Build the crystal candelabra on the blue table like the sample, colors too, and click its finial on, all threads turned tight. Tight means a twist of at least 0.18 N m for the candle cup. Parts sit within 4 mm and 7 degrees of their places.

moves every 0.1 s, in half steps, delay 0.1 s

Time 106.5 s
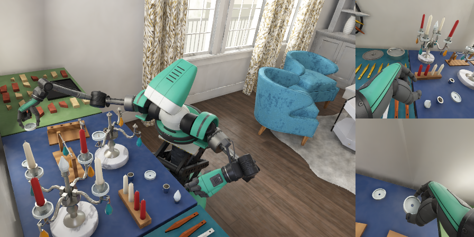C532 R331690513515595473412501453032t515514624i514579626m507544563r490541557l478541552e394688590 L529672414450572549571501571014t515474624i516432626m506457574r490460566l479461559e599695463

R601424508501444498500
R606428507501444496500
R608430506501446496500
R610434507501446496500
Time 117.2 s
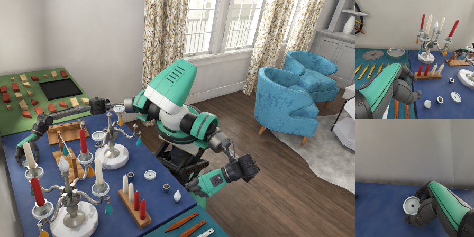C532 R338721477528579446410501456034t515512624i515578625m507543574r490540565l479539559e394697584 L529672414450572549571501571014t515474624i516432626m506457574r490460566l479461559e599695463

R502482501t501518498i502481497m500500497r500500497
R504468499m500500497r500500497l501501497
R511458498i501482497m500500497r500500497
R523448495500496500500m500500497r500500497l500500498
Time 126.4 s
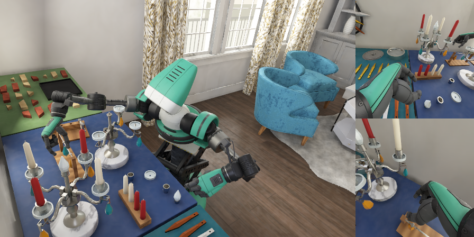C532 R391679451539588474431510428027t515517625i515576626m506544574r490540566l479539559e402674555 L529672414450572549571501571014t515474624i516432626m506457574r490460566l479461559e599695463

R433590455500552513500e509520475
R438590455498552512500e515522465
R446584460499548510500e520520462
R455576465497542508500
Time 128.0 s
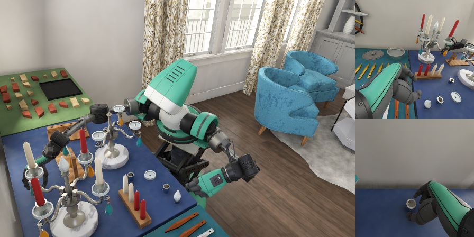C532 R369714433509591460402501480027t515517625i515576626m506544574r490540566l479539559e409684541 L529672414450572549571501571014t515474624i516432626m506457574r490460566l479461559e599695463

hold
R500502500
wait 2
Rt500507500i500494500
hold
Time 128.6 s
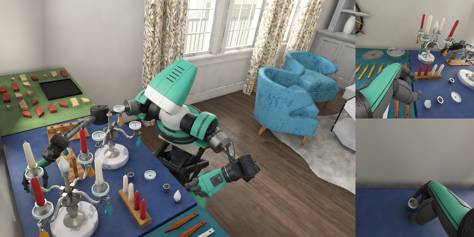C532 R369716432509591460402500480027t515517625i515576626m506544574r490540566l479539559e410684540 L529672414450572549571501571014t515474624i516432626m506457574r490460566l479461559e599695463

Rt500506500i500494500
Rt500505500i500494500
Rt500505500i500494500
Rt500505500i500493500
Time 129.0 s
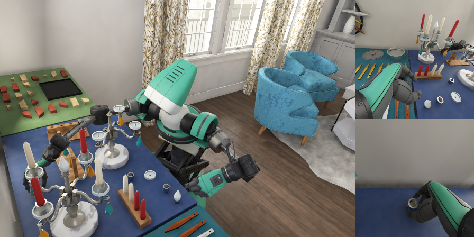C532 R369716432509591460402500480016t515525625i515569626m506543574r490540566l479539559e410684540 L529672414450572549571501571014t515474624i516432626m506457574r490460566l479461559e599695463

Rt500504499i500495499
Rt501510497i502489497m500500498r500500498l500500498
Rt502517495i503483494m500500497r500500497
R502500501t502518494i503483494m500500497r500500497l501500497
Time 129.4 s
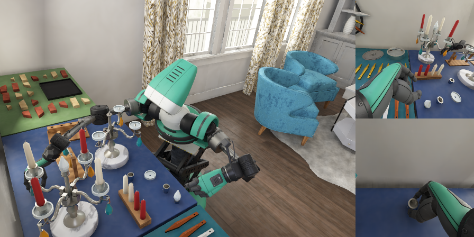C532 R369716432509591460402500480013t515526625i516566626m506544573r490540565l478539558e410684540 L529672414450572549571501571014t515474624i516432626m506457574r490460566l479461559e599695463

R502492501t502519495i502482495m500500497r500500497
R502482501m500500497r500500497l501501498
R500470500m500500497r500500497l501501498
R500468500i502482494m500500497r500500497l500500498
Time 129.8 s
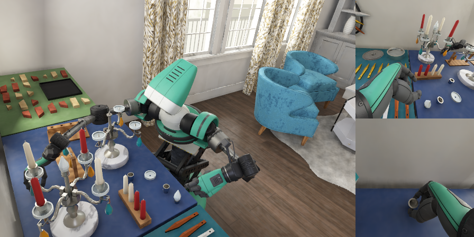C532 R370715432509591460402500480013t515527624i515566626m506544569r490540561l479540555e410684539 L529672414450572549571501571014t515474624i516432626m506457574r490460566l479461559e599695463

R499472502m500500497l500500498
R502484501i503482494m500500497r500501497l500500498
hold
Rt501518495m500501497l500501498
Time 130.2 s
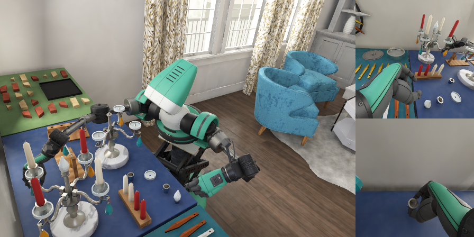C532 R370710432509591460402500480013t515527624i515566626m506544565r490540558l479540553e411682539 L529672414450572549571501571014t515474624i516432626m506457574r490460566l479461559e599695463

hold
R501496504r500501499
R502486518500502500500
R502474537
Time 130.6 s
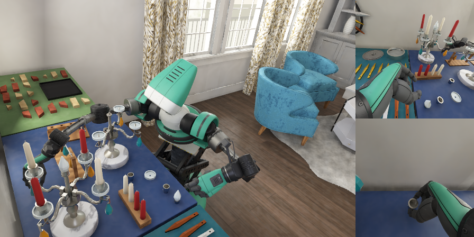C532 R370710433509591460402500480013t515527624i515566626m506545563r490541557l478541551e411682539 L529672414450572549571501571014t515474624i516432626m506457574r490460566l479461559e599695463

R505458557499504497500r499501499l500501500e461484556
R508448573499506496500
R514436588502506494500
R517430597502506494500
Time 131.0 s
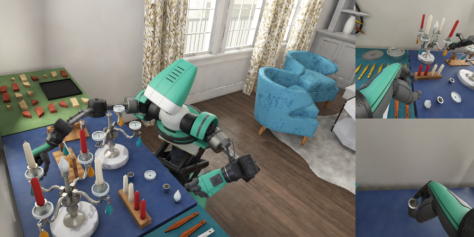C532 R371702444509591459401502483013t515527624i515566626m506545563r490542556l478542551e404680549 L529672414450572549571501571014t515474624i516432626m506457574r490460566l479461559e599695463

R519424602501504496500
R524424602501504496500e477474577
R526424600
R531424600501502496500
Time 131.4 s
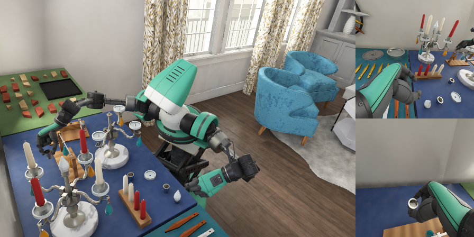C532 R375688464509591459401504487013t515527624i515566626m506545563r490542556l478542551e398676565 L529672414450572549571501571014t515474624i516432626m506457574r490460566l479461559e599695463

R534428601
R536428602503498499500
R540432603502496501500e496482566
R544434603e501484568
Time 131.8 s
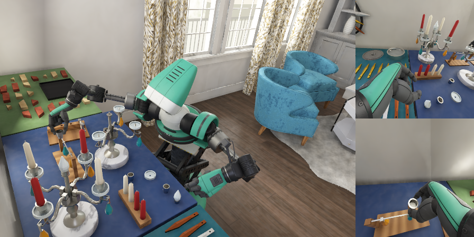C532 R381674484509591459401504487013t515527624i515566626m506545563r490542556l478542551e396673578 L529672414450572549571501571014t515474624i516432626m506457574r490460566l479461559e599695463

R550440605501496503500
R550448605501494503500
R548458604501492503500
R546466599499492502500
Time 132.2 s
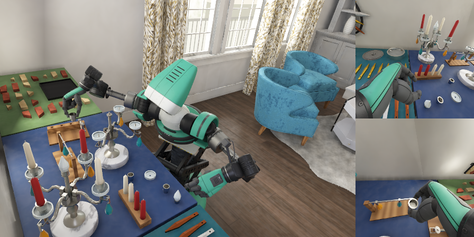C532 R391663504509591459401502484013t515527624i515566626m506545563r490542556l478542551e396671592 L530672414450572549571501571014t515474624i516432626m506457574r490460566l479461559e599695463

R538476584499492502500
R528484565501494503500
R515492535
R506496513
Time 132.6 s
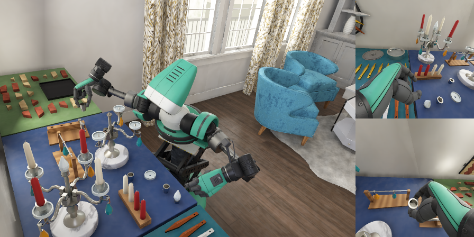C532 R397659519508591459402500480013t515527624i515566626m506545563r490542556l478542551e397673603 L529672414450572549571501571014t515474624i516432626m506457574r490460566l479461559e599695463

hold
hold
hold
R501496503 L502496501
R501490503e503492503 L501490503e497494501
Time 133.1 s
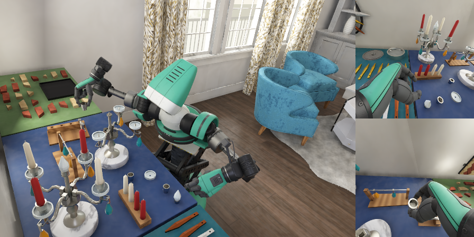C532 R398659520509591459402500480013t515527624i515566626m506545563r490542556l478542551e397673603 L529672414450572549571501571014t515474624i516432626m506457574r490460566l479461559e599695463

R503480503e503484503 L501480503e495486502
R503470503497500501500e503476503 L503470503e496476505
R502464505e505470504 L503464503e496468505
R501458503e506464502 L501460503e494464506
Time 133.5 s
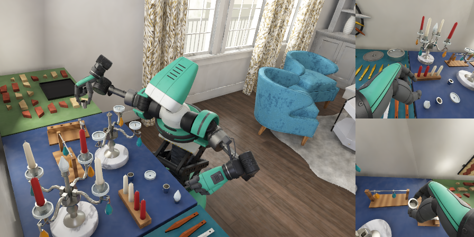C532 R398655520508591459402500480013t515527624i515566626m506545563r490542556l478542551e398670604 L530668414450572549571502571014t515474624i516432626m506457574r490460566l479461559e598693463

R502452501e504456499 L499452502497500501500e490458505
R502446501e507452498 L501446503e489450507
R501446503e508450503 L502446501e493446508
R501454503e508454507 L502456501e495450509
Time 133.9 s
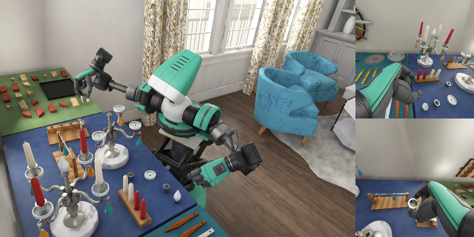C532 R398645521508591459402500480013t515527624i515566626m506545563r490542556l478542551e399662603 L530659415450572548571503570014t515474624i516432626m506457574r490460566l479461559e596684464

R500460500e507456509 L500460500e495452509
R500458500e509454510 L500458500e496450511
R500452500e509450510 L500452500e497444509
R501454503e508452507 L499454502e497448509
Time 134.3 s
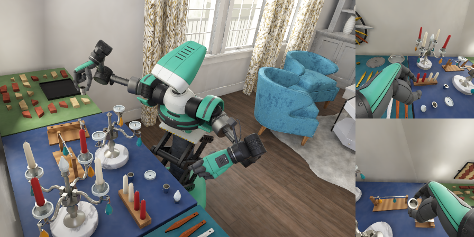C532 R398636521508591459402500480013t515527624i515566626m506545563r490542556l478542551e401652605 L530650415450572548571502570014t515474624i516432626m506457574r490460566l479461559e595674466

R500458500e508456507 L500458500e497452509
R500458500e507456505 L500460500e495452509
R500454500e507454505 L501456498e493450508
R502456501e508456507 L502456501e495452509
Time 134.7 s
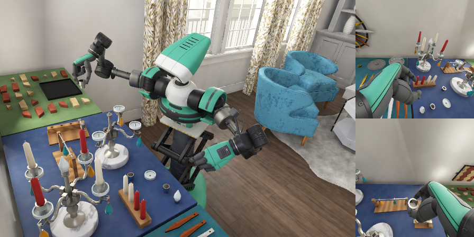C532 R398628521508591459402500480013t515527624i515566626m506545563r490542556l478542551e402643606 L530641415450572548571502570014t515474624i516432626m506457574r490460566l479461559e594663467

R500460500e508458507 L500460500e497454509
R500460500e507460505 L500460500e497454509
R500458500e508460503 L500460500e495452509
R500454500e508456503 L500456500e495450509
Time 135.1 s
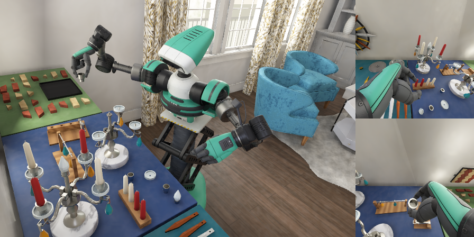C532 R398619521508591459402500480013t515527624i515566626m506545563r490542556l478542551e404634607 L530632415450572548571502571014t515474624i516432626m506457574r490460566l479461559e593653469

R500454500e508456503 L500456500e495450509
R500456500e508456503 L500456500e495450507
R500458500e506458502 L500458500e494452506
R498460499e506460502 L500458500e494452506
